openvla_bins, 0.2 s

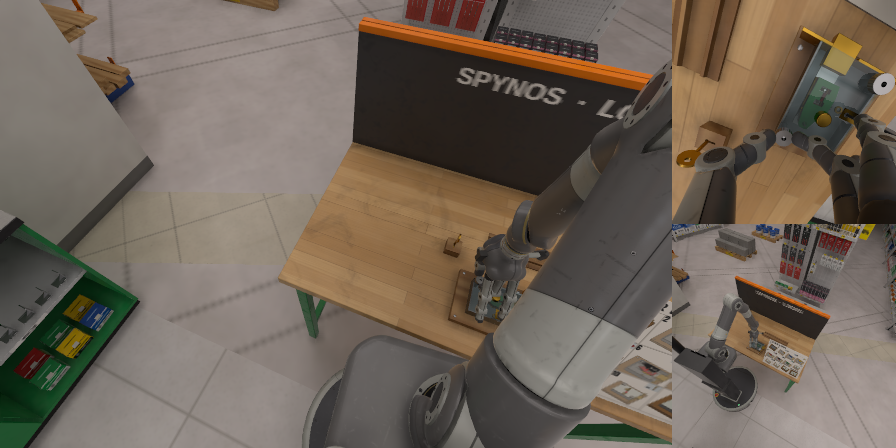R 398 149 864, -1 54 84, -1 84 -54, 20, tips 0 -23 176, 30 99 175, 0 20 178, -30 106 172. Base. Head 17 58. Camera 1735, 0 -54 -84

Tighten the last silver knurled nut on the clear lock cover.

129 128 128 129 147 157 39 128 124 129 128 128 128 128 132 129 128 127 128 128 128 128 128 128
